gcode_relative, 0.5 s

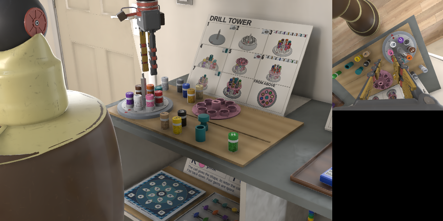R 524 166 173, 0 0 -100, 45 90 0, 36. Base. Camera -297 -745 550, 64 66 -40, 71 -71 -5

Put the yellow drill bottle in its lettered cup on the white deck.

G91 G1 X-36.2 Y-109.6 Z-27.5 A0.4 B0.0 C21.1 S35.8
